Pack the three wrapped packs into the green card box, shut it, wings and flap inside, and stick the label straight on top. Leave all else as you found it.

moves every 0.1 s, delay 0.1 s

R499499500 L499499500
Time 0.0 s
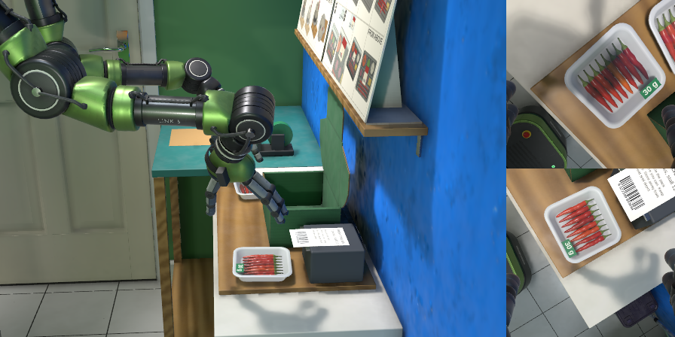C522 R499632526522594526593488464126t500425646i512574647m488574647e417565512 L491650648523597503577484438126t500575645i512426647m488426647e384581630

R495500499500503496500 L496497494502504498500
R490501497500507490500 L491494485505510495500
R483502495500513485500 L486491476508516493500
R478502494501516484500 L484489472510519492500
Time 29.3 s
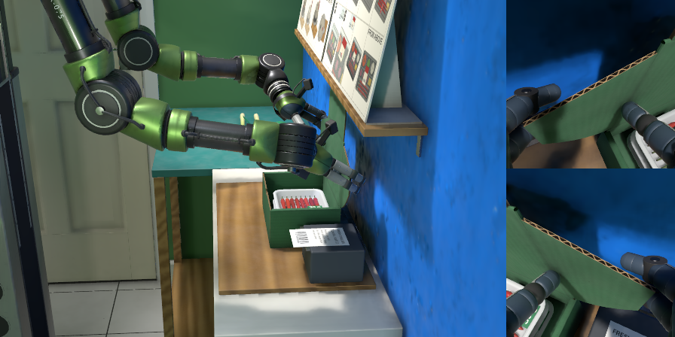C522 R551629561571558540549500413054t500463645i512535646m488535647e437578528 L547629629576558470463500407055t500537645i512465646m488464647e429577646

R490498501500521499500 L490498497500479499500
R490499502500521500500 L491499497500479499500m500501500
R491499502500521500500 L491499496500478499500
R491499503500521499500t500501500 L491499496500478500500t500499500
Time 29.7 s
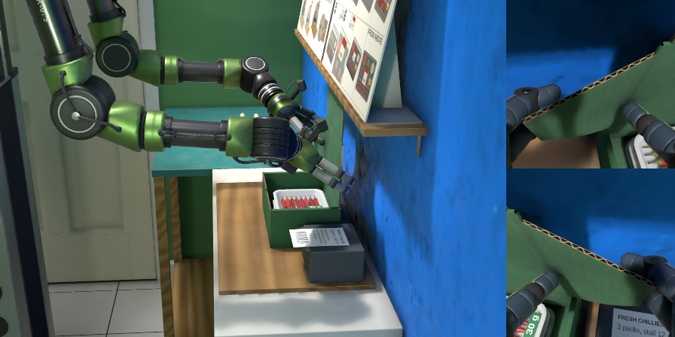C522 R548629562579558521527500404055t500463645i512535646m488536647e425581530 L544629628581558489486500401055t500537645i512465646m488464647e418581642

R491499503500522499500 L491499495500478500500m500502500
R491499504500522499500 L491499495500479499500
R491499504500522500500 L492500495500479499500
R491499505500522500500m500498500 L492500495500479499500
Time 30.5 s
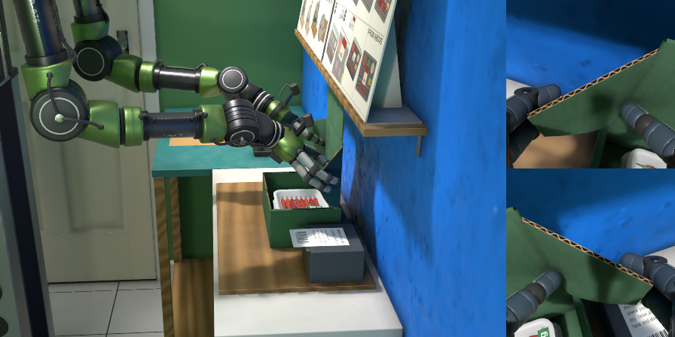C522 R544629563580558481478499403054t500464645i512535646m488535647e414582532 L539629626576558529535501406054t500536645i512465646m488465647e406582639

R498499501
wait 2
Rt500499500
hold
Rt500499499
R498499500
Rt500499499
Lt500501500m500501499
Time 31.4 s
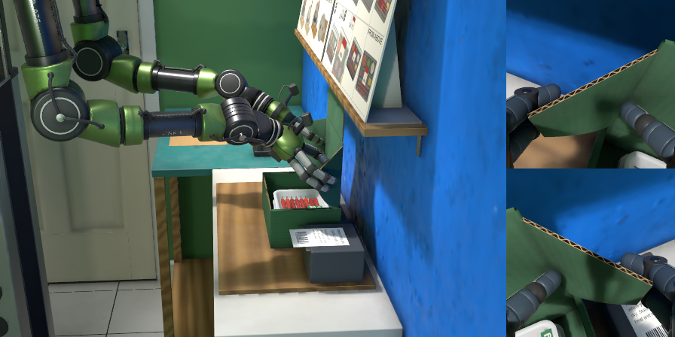C522 R543629563579558479474500403054t500464645i512535646m488535647e413582532 L539629626576557532538500408054t500536645i512465646m488465647e406582639

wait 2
R497499500t500504500i500495500 L497499500t500495500i500505500
R495499500m500499500 L495499499500500500500
R493499500t500504500i500495500m500499500 L493499499i500505500m500500501
R492499501500499500500t500504500i500495500m500499500 L493499498500501500500t500495500i500505500
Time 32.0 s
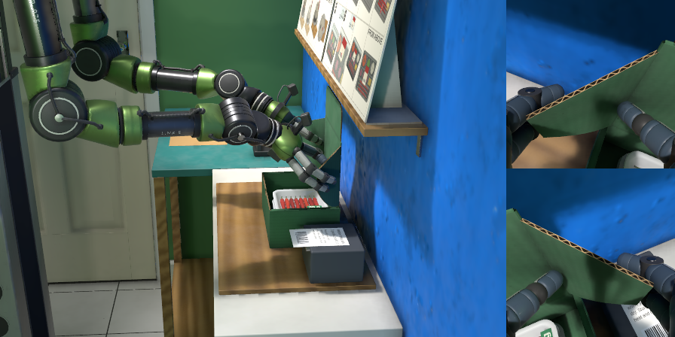C522 R542629563579558479474500403050t500466645i512531646m488535647e413582532 L538629626576557532538500408049t500532645i512469647m488465646e405582639

R491499501t500504500i500495500m500499500 L492499497500502500500t500497499i500502499m500502500
R491499502500498500500t500504500i500501500m500499500 L492500497t500492498i500506499m500508499
R491499502500498500500t500504500i500501500m500499500 L491500496500502500500t500487496i500510498m500512498
R491499503500497499500t500504500m500500499 L492499496500503500500t500487496i500511498m500512498
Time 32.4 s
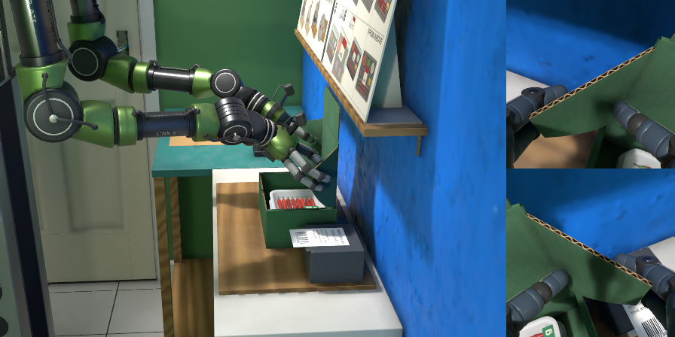C522 R540629564579558480476500403044t500471645i512529647m488535647e411582531 L536629625576557530537500407039t500526644i512473646m488467646e403582639

R491499503500497499500t500504501m500499500 L492499495500503500500t500487497i500512498m500513498
R492499504500496500500t500504500m500499500 L492499495500504500500t500491498i500510498m500512498
R492499505500496500500t500504500m500500501 L492499495500504500500t500493499i500508499m500511498
R492499505500495500500t500505500m500499500 L492499494500505500500t500494499i500507499m500510498
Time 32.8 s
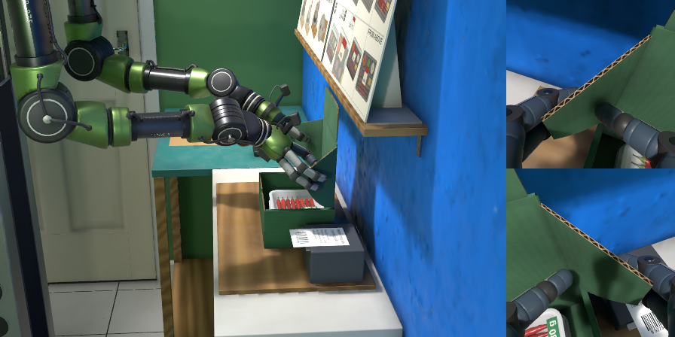C522 R537629565580557483480500402040t500475645i512530647m488536647e408582530 L533629623577557527533500406013t500511640i512486644m488478645e401582640

R492499505500495500500t500505500m500499500 L493499494500505500500t500495499i500506499m500509498
R493499505500495500500t500505500 L494499493500505500500t500495499i500505499m500509498
R493499506500494500500t500505500 L494499493500506500500t500500502i500501501m500505500
R494499507500494500500t500505500 L495499493500506500500t500502502i500499501m500503500
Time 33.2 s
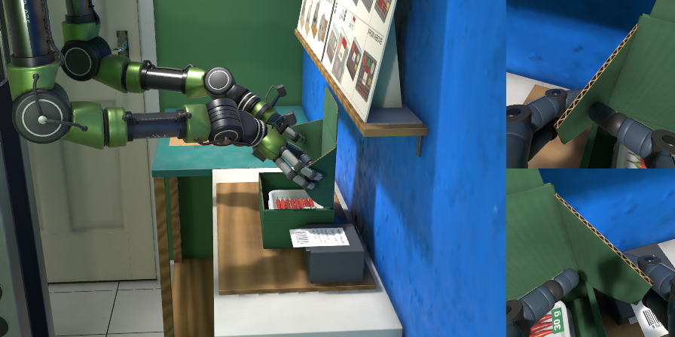C522 R535629567581558488485500401035t500481645i512530647m488536647e406582530 L531629621579558523527500404002t500507640i512491643m488484644e399582640

R494500507500493500500t500505500 L495500493500507500500t500500501i500501500
R495500507500493500500t500505500m500499500 L496500492500507500500m500503499
R496500507500492500500t500505500m500499500 L497500492500508500500t500498499i500503499m500505498
R497499508500492500500t500505500m500499500 L497499492500508500500t500497498i500504498m500505498
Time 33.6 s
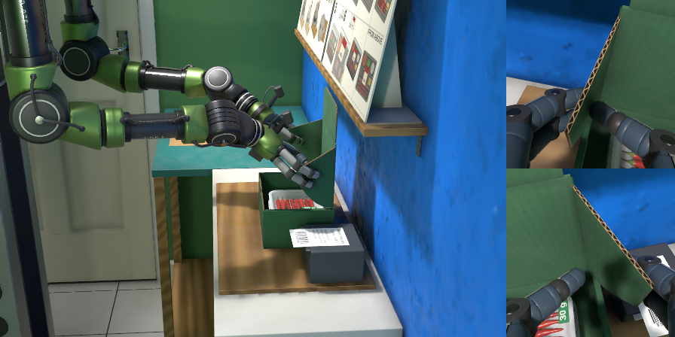C522 R533629569582557495493500400030t500487645i512530647m488537647e405582529 L530629619580558516519501402003t500507641i512490644m488485645e398582640

R498499506t500505500 L498499494t500496498i500505498m500505498
Rt500505500i500499500m500499500
Rt500501499m500498499 Lt500495499i500508498m500505499
Rt500504497i500494499m500494499
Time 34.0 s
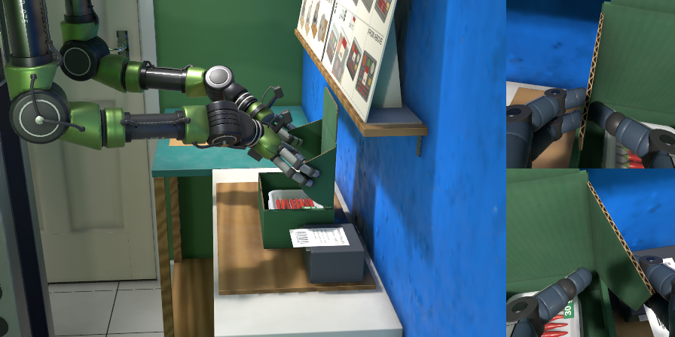C522 R533629571582558499499500400025t500493645i512532647m488538647e405582529 L530629617581558511514501401000t500506641i512490644m488488644e398582640

Rt500509495i500489498m500489498 Lt500495498i500509497m500505499
Rt500512494i500486497m500487498 Lt500494498i500510497m500506499
Lt500493497
Rt500508497i500489498m500491499
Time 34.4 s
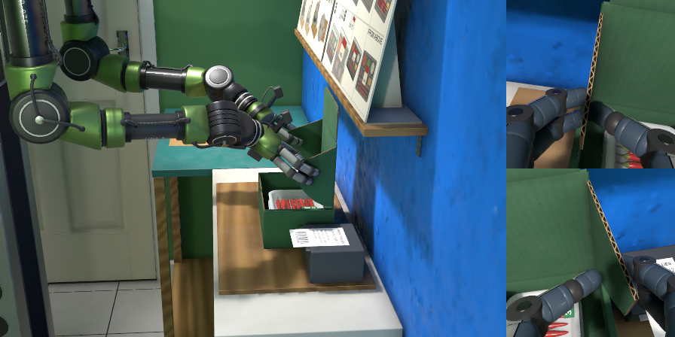C522 R533629571582558500499500400007t500502640i512524645m488528645e405582529 L530629617581558511514501401000t500505641i512490645m488489644e398582640

Ri500491498m500493499 Lt500492497i500511496m500506498
Rt500504499i500491498m500494499
R499499502t500505499i500491498m500494499 L499500498500501499500
R498500505500500499500 L499501496500502499500m500507497
R498500507t500505498i500490497m500494499 L499501495500503499500t500492496i500512495
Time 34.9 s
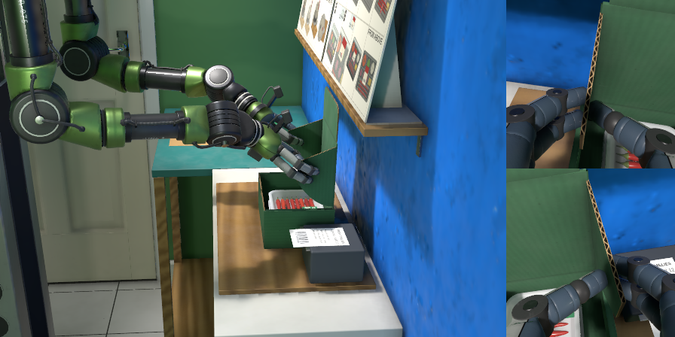C522 R533629571582558499499500400000t500506639i512521645m488523645e406582529 L530629617581557511513501401000t500505642i512490645m488489645e398582640

R497500508t500506497i500489496m500493498 L498501494500503499500m500507498
R494503506500500496500i500488496 L495504495500503496500
R490507504500499492500 L490508496501502492500
R485511502500499488500 L485512497501501489500
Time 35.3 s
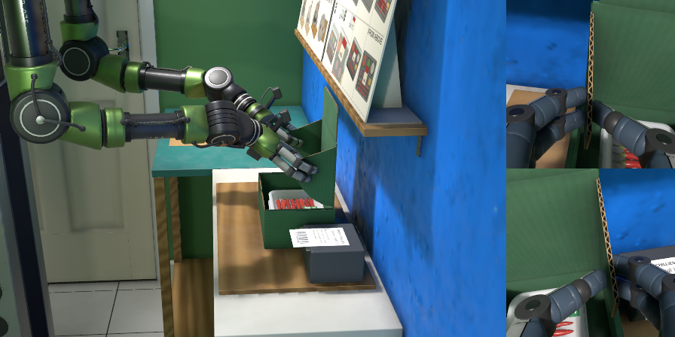C522 R532629574583556499499500400000t500507640i512522646m488523645e405582529 L529629615583556509511500401000t500505642i512490646m488490645e397582640

R483513500500499486500m500494499 L483515498501501486500
R484515500500500485500t500507496 L484517498501500486500
R485517499500500485500m500495499 L485519499502500486500
R487518499499500485500 L487520499502500486500
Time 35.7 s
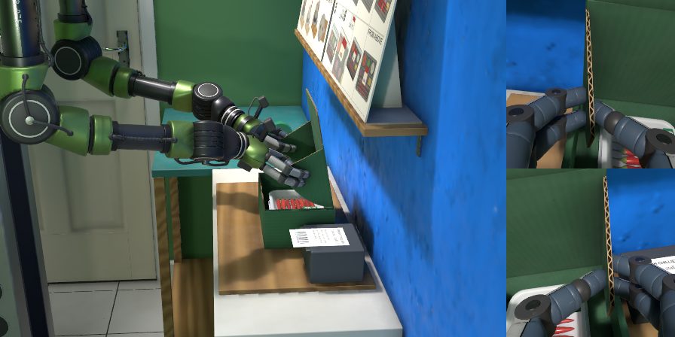C522 R528633574590543500500501400000t500506641i512522646m488522645e401582527 L525633614590543509510500400000t500506642i512490646m488490645e392582641

R488518499499500486500 L488520500502501486500t500491496i500514495m500504498
R491516499499500487500 L491518500501500488500
R495510498 L495512501501500492500
R498505499 L498507501
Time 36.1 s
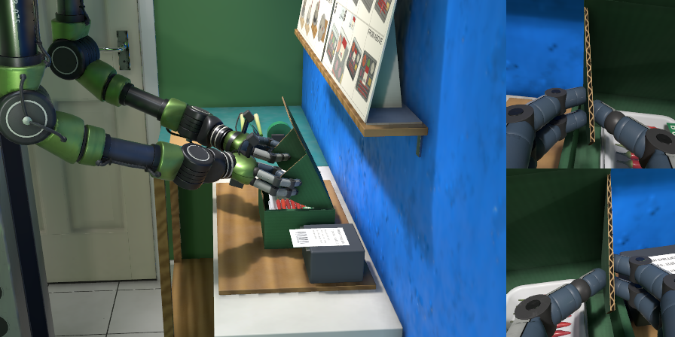C522 R524638574596528500500500400000t500506641i512522646m488522645e400582527 L521638614596528509509500400000t500506643i512490645m488491645e391582642

Rt500509495i500486497
R500501500500500500500
hold
hold
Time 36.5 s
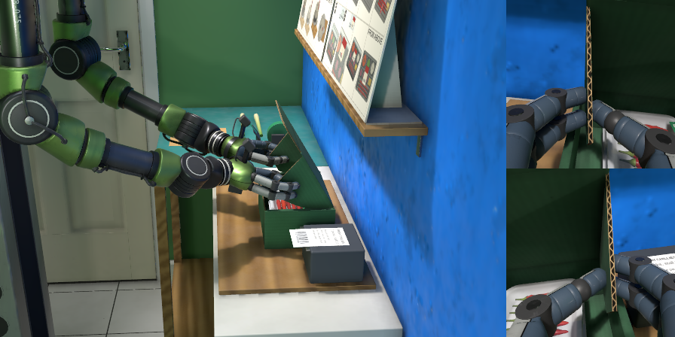C522 R523639573597524500500500400000t500507641i512522646m488522646e401582527 L520639614597524510510500400000t500506643i512490646m488490645e392582641

R500500501
Rt500506496i500491497m500497499
Rt500501499i500498500m500499500
Rt500499500i500501500m500501500
Rt500497500i500502500m500502500
Rt500496500i500503500m500503500
Rt500492501i500504500m500505500
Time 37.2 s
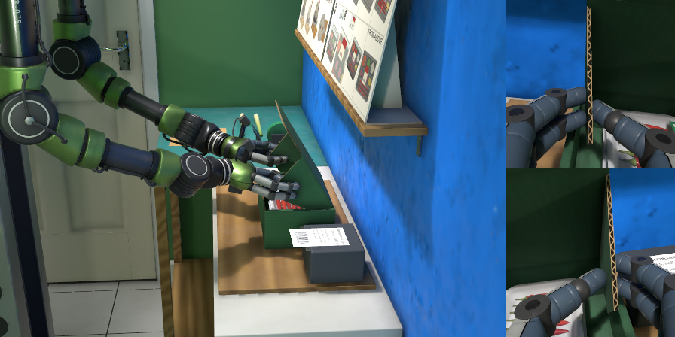C522 R523639574597524500500500400002t500505641i512525647m488524646e401582527 L520639614597524510510500400000t500506643i512490646m488490645e392582641

Rt500474503i500514500m500515500
Rt500468504i500524499m500526499
Rt500467503i500527498m500529498
Rt500478501i500512499m500515499
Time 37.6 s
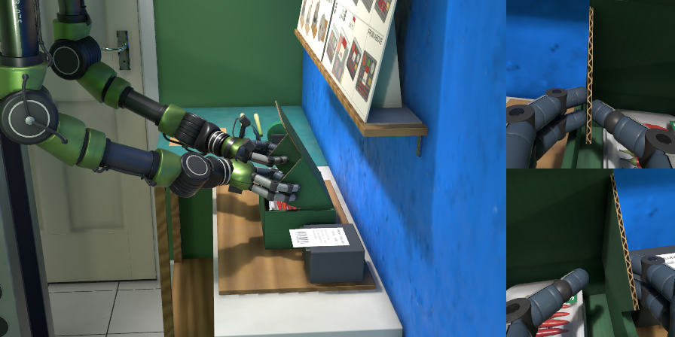C522 R523639574597524500500500400037t500484644i512537647m488538646e401582527 L520639614597524510510500400000t500506643i512490646m488490645e392582641

Ri500499500m500500501
Ri500491501m500491501
Rt500498500i500491501m500490501 Lt500490495m500504499
Ri500491500m500491500
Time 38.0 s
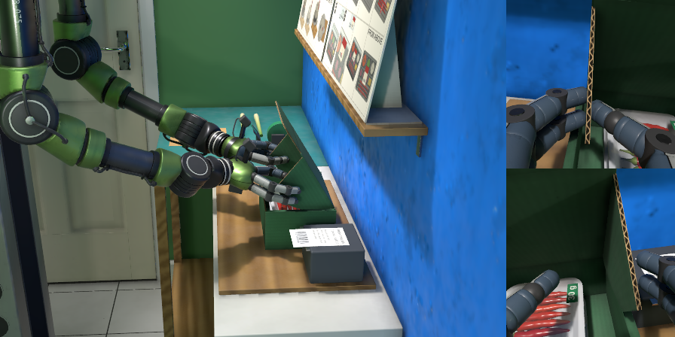C522 R523639574597524500500500400069t500462645i512547646m488550646e401582527 L520639614597524509510500400000t500506643i512490646m488490645e392582641

Rm500492500
Ri500496500m500494500
hold
hold
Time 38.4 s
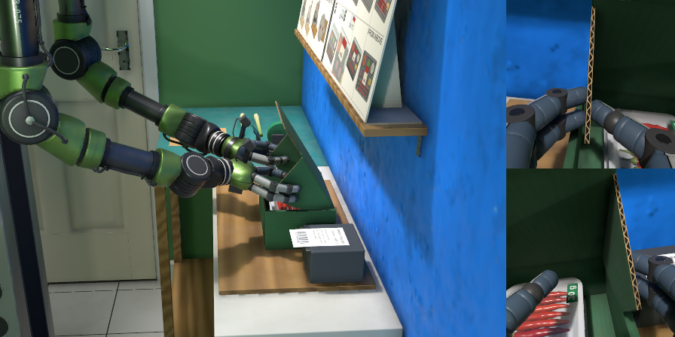C522 R523639574597524500500500400061t500462645i512539646m488540646e401582527 L520639614597524509510500400000t500505643i512490646m488490645e392582641

R497499500498499500500
R488498499492497501500
R478496499485494502500
R472495498480492502500
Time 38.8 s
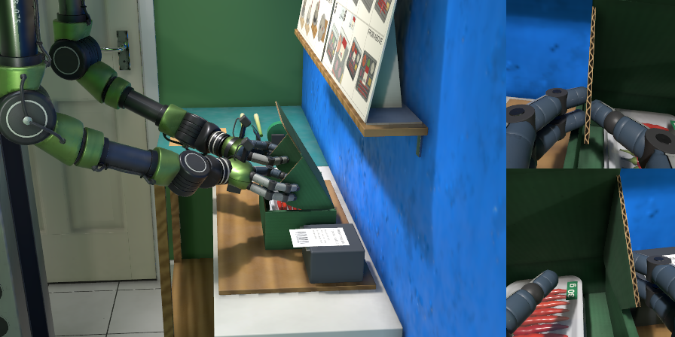C522 R522639574597525500502495400060t500462645i512538646m488539646e400582527 L520639614597524509510500400000t500505643i512490646m488490645e392582641

R470493497479491502500
R471492497479491502500 L499503500500502498500
R472489498479491502500i500498500 L498505502500503497500
R475483498478491502500i500498500 L497507503501504496500
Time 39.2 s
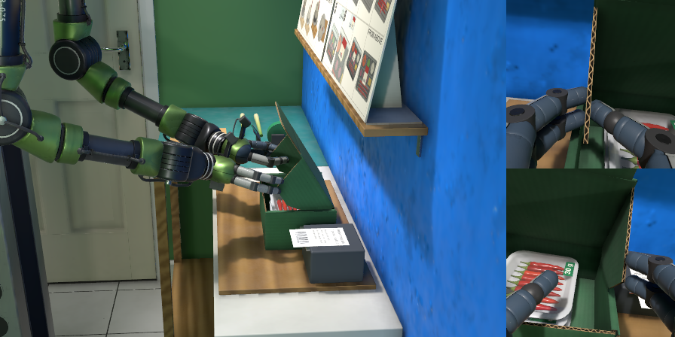C522 R512637573596528504513472405060t500462645i512539647m488539646e390581522 L520640614597523508509500400000t500505643i512490646m488490645e392582641

R479475498478491502500 L497507504501504495500
R484466497478492502500 L497507503501504495500
R489459497478492502500 L498507503500504496500
R491454498478492502500 L498505502t500489495m500506498
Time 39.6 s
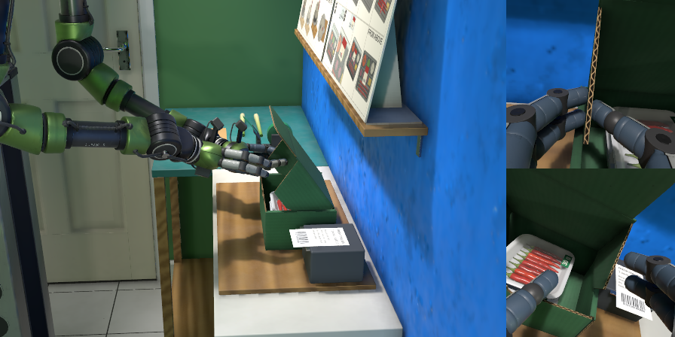C522 R505628573595532507523449417059t500462645i512538647m488538646e383578518 L520641615598517504504500400000t500506643i512491646m488490646e394582641

R493453500478492502500 L498504502500501499500
R496454503478492502500
R501455506478492502500
R505456511478492502500
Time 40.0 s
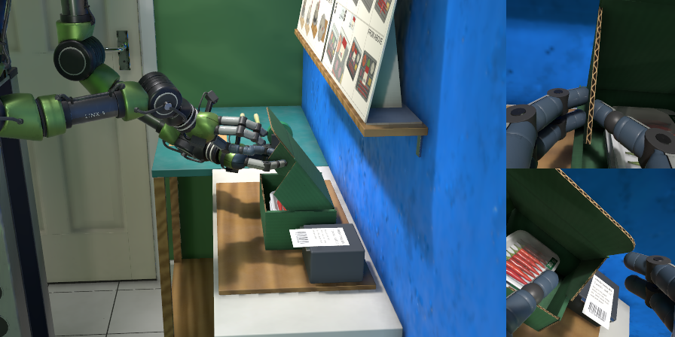C522 R503613573593536508532431435059t500462645i512538647m488538646e381578515 L519642615599515502502500400000t500506643i512491646m488490646e395582640

R509456515478492502500
R512457518478491502500
R514459520478491503500
R516463521478492503500
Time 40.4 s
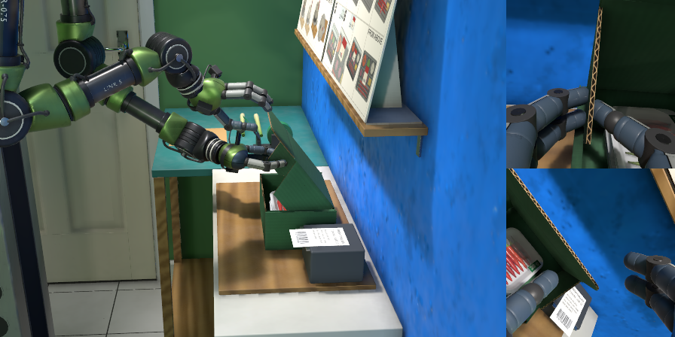C522 R506598578591540508539418459059t500462645i512538647m488538646e390580519 L519642615599515502502500400000t500506643i512491646m488490646e395582640

R520469521478492503500
R527481521479492503500
R531494520479492503500
R530508517482492502500 Lt500488493m500505498
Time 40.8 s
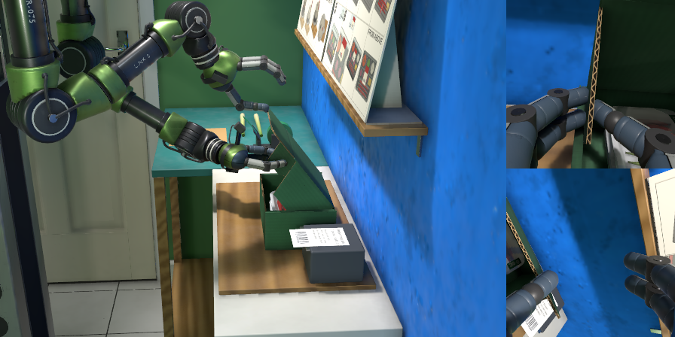C522 R513589585589544506545412484059t500462645i512538647m488538646e406582529 L519642615599515502502500400000t500506643i512491645m488490646e395582641

R522518513485494502500
R504525507491496501500
R489527503496498502500
R483529500499499505500
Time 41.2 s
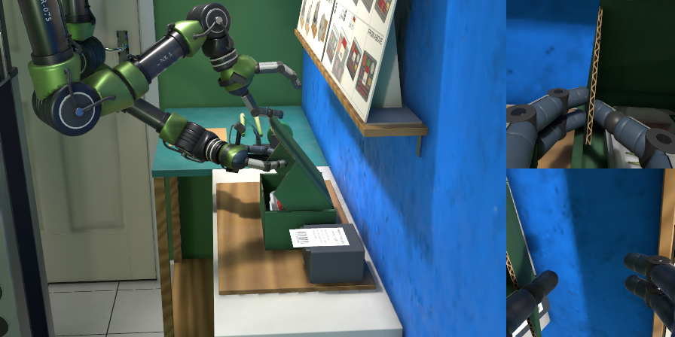C522 R520595589588547504547412502059t500462645i512538647m488538646e416582537 L519642616599515502502500400000t500506643i512491645m488490646e395582641

R486530499499500510500
R491532499499500515500t500498500 L500500501
R496533500499500519500t500497500
R500534500499500521500
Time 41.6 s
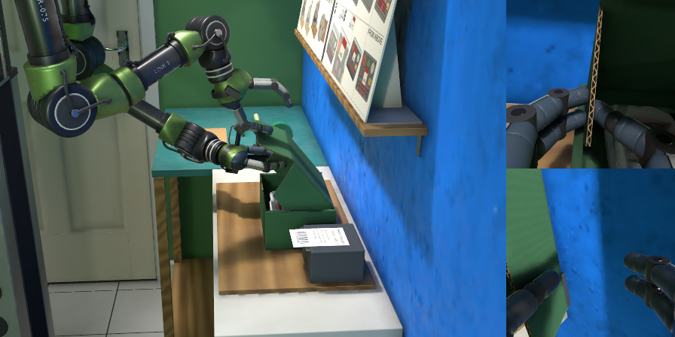C522 R515605589582558504557418503058t500463645i512538647m488538646e414582536 L519643616599515503503500400000t500506643i512491645m488490646e395582640

R504533500499500522500t500496501
R509532500499500523500
R511529500499501521500t500494501
R508520499
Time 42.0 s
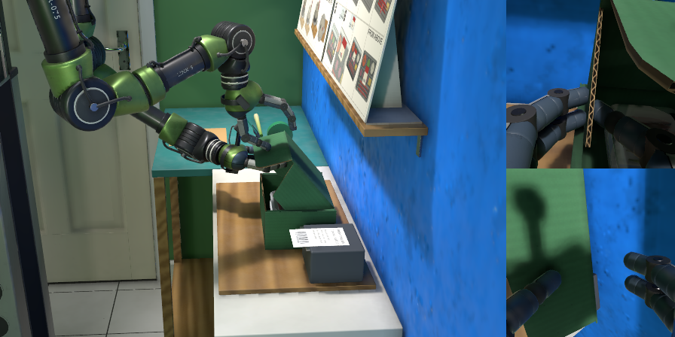C522 R516616589564577503576436504057t500464645i512538647m488538646e422581540 L519643616599516503503500400000t500506643i512492645m488490646e395582640

R503510499500500507500t500493501
hold
hold
hold
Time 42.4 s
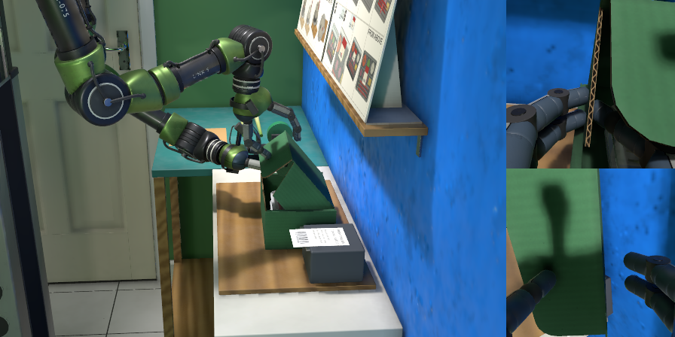C522 R518620589557582503582443504062t500459646i512538647m488538646e428579543 L519643616599515503503500400000t500506643i512491645m488490646e395582641

R503508499500501503500t500498500i500498500m500498500
R507517499500501507500t500509499i500495500m500495500
R510523498500501510500t500510499
R510524498500501511500t500505500i500495500m500495500
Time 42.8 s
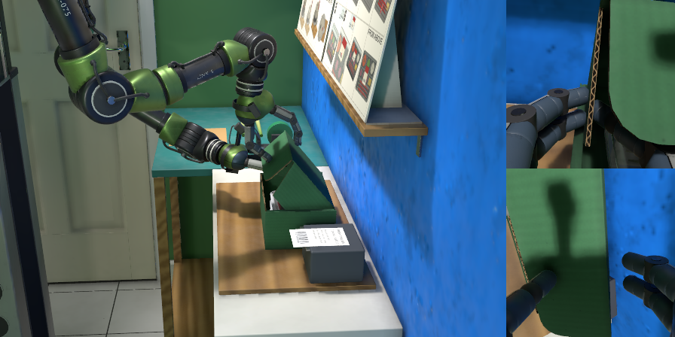C522 R519623589552585502585447504056t500462646i512535647m488536646e430578544 L519643616599515503503500400000t500506643i512491645m488490646e395582640

R507516498t500505500i500495500m500495500
Rt500502500i500498500m500498500
Rt500506499i500496499m500497499 Lt500492496i500508497m500501499
Rt500505499 Lt500491496i500509497m500502499
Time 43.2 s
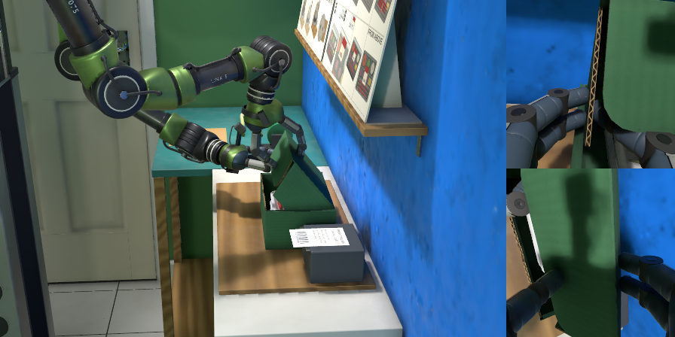C522 R521628589545589502589455503048t500467645i512532647m488532646e436576546 L519643616599515503503500400000t500506643i512491645m488490646e395582640

Lt500489494i500510496m500504498
Rm500496500 Lt500487493i500511495m500505498
Lt500493497i500506498m500503499
Lt500501500i500500501m500499500
Lt500502500i500498500m500498500
Lt500503500i500497500m500497500
Lt500503500i500496499m500496500
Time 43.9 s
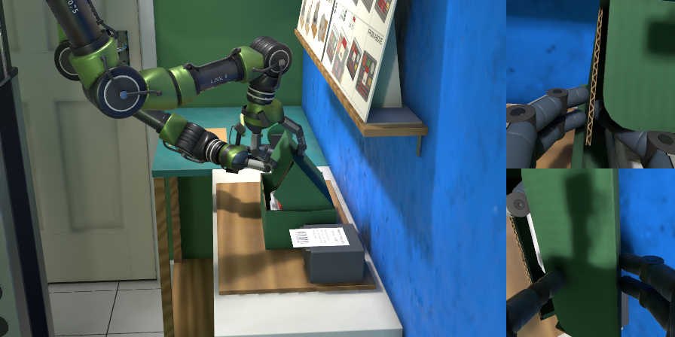C522 R521628589545589502589455503047t500468645i512532646m488532646e436576546 L519643616599515503503500400002t500508643i512490646m488489646e395582640

Lt500507501i500494500m500494501
Lt500510502i500494501
Lt500512502
R500502499500500500500 Lt500510502i500497501
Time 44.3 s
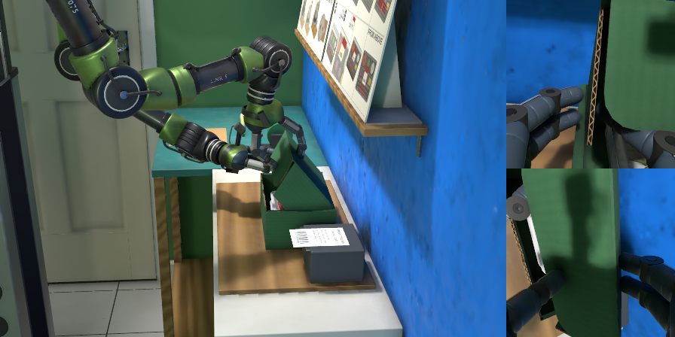C522 R521628589545589502589455503047t500468645i512532646m488532646e436576546 L519643616599515503503500400015t500515644i512484646m488483646e395582640

Lt500508501m500499500
Lm500499500
hold
L493499499
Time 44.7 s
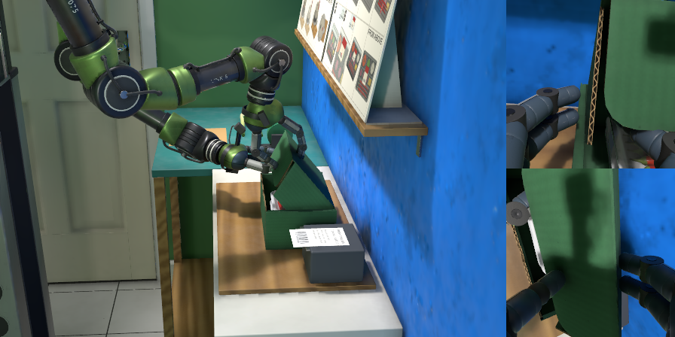C522 R521628589545589502589455503047t500468645i512532646m488532646e436576546 L519643616599515503503500400024t500523646i512482647m488482646e395582640

L481498498t500500501
L471497501500501502500t500499501
L466496508500503504500t500498500
R499501499 L471495518500506508500t500497500
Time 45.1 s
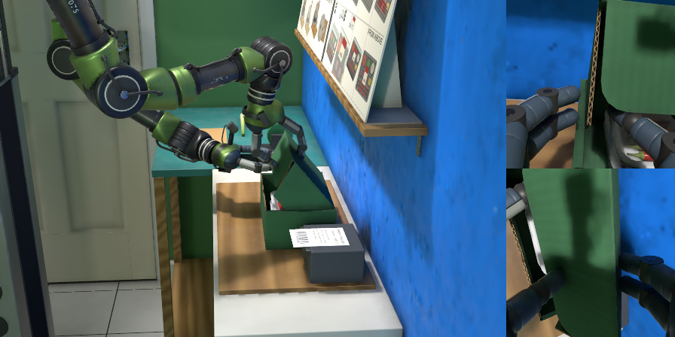C522 R521628589545589502589455503046t500469645i512532646m488532646e436576546 L513642616599517502502500400024t500524646i512482647m488482646e390582641

L480495528500509512500t500497499
R497504499500500497500 L488495535501512515500t500497499
R494509499500500492500 L492495538501512517500
R490513499500500487500 L495493538501513517500
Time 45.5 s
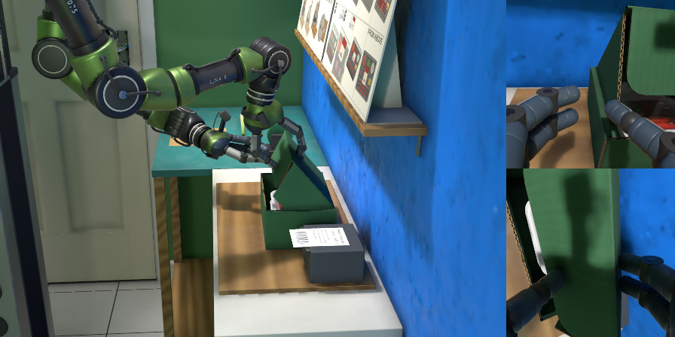C522 R521629589546589502588454503045t500469645i512531646m488532646e436576546 L507641625595529491491500400022t500521646i512482647m488482646e381581638

R488516499500500484500 L497488535501512517500
R487517499501500483500 L499482533501513517500
R488518499501500483500 L502477530502513517500
R489518499501500483500 L503477525501510514500
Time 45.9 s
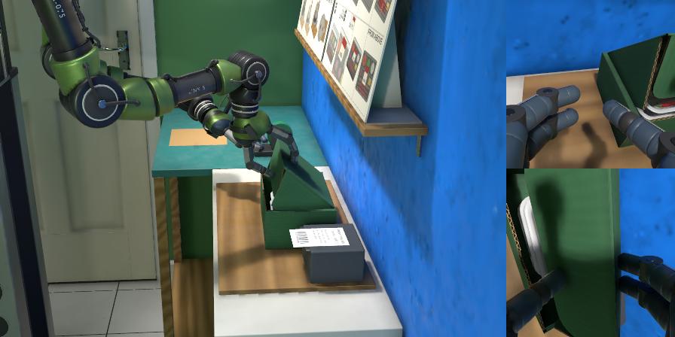C522 R518634589561579502579439503045t500469645i512531646m488532646e426580542 L505637636585547478476498403021t500520645i512482647m488482646e386581635

R490518499501499483500 L503485515501506509500
R492515499501499486500
hold
R497504499
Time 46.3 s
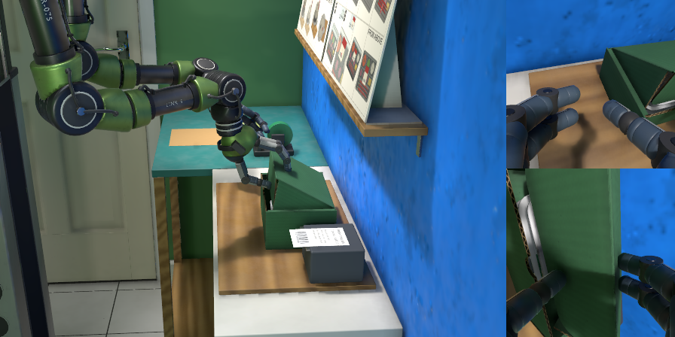C522 R515639589574567503567426503045t500469645i512531646m488532646e417582537 L506633642578556472470496405021t500520645i512482647m488482646e392582636

Rt500502500
R499500499500500499500m500497499
hold
Rt500504500i500495500m500496499
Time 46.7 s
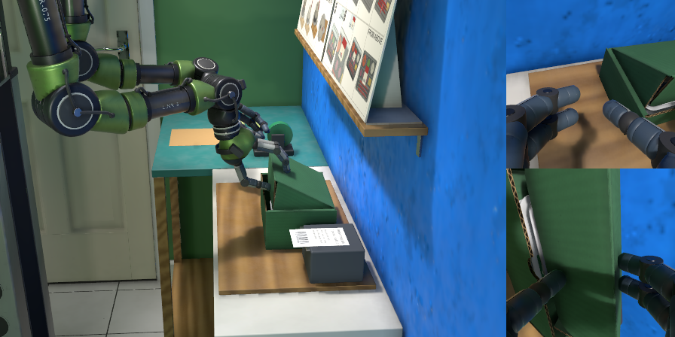C522 R515640589575566503566425503045t500469645i512531646m488532646e415582536 L506633641578556472469496405021t500520645i512482647m488482646e392582637

R499499500500500501500
R499499500500500508500
R499498500499500515500
R498498500499499521500i500495499m500495499
R496500500499499523500
